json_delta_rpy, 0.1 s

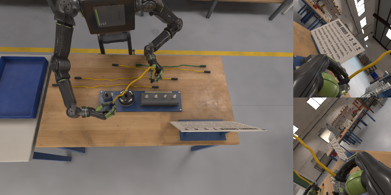R 556 -63 175, -48 88 0, 88 48 -1, 11, tips 14 32 125, 23 58 125, 6 59 124, -10 43 56, -22 42 51. L 429 198 174, 84 -54 1, -54 -84 -1, 10, tips 15 -31 125, 24 -57 125, 6 -57 125, -10 -43 55, -22 -42 51. Base. Camera 900 13 1111, -35 12 -93, 19 98 6

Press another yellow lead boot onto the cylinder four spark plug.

{"right": {"position": {"x": -5.3, "y": 11.0, "z": 0.0}, "rotation": {"roll": 0.2, "pitch": -0.8, "yaw": 0.0}, "grip": 0.00}, "left": {"position": {"x": 10.8, "y": -7.1, "z": -0.8}, "rotation": {"roll": 0.6, "pitch": -0.1, "yaw": 0.0}, "grip": 0.00, "thumb": {"thumb_x": -1.6, "thumb_y": 0.4, "thumb_z": -0.6}}}
